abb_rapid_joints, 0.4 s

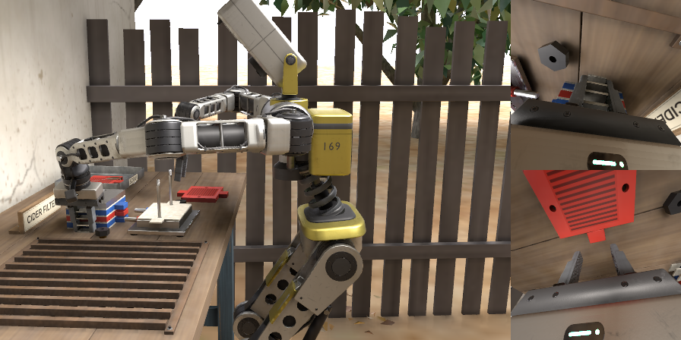R joints 100 66 -101 129 84 -83 70, 371 -249 67, 15 -3 -99, 13 99 -1, 52. L joints 91 20 -106 54 112 -73 -67, 578 124 14, -3 -21 -98, 99 -12 0, 31. Torso joints 339. Base. Camera 164 1500 461, -2 -98 -21, -100 2 0
T_ROB_R: MoveAbsJ [99.6,66.4,-100.7,128.5,83.5,-83.4,69.7], vmax, fine, tool0;
T_ROB_R: g_MoveTo 51.7;
T_ROB_L: MoveAbsJ [91.3,20.0,-105.9,54.4,111.7,-73.0,-66.8], vmax, fine, tool0;
T_ROB_L: g_MoveTo 31.4;
Set_torso [338.7];
Set_base [0.0,0.0,0.0];

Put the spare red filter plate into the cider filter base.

T_ROB_R: MoveAbsJ [97.9,66.2,-101.6,129.4,81.7,-82.2,71.0], vmax, fine, tool0;
T_ROB_L: MoveAbsJ [91.4,20.0,-105.9,54.5,111.7,-73.1,-66.8], vmax, fine, tool0;
T_ROB_L: g_MoveTo 0.0;
